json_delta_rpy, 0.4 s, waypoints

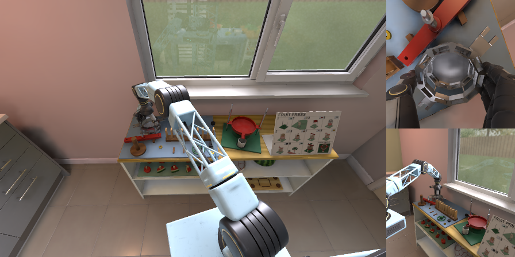R 932 258 88, -1 0 -100, 78 62 0, 145, tips 0 -86 177, 30 79 179, 0 82 178, -30 80 178. Camera 18 181 918, 66 -19 -72, -28 -96 0

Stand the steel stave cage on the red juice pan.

{"arm": {"position": {"x": -7.7, "y": -22.0, "z": 56.4}, "rotation": {"roll": 0.1, "pitch": -0.1, "yaw": 0.0}, "grip": 0.85, "thumb": {"thumb_x": 0.0, "thumb_y": 25.8, "thumb_z": 5.8}, "index": {"index_x": 0.0, "index_y": -15.0, "index_z": 3.0}, "middle": {"middle_x": 0.0, "middle_y": -17.9, "middle_z": 3.0}, "ring": {"ring_x": 0.0, "ring_y": -16.0, "ring_z": 3.0}}}
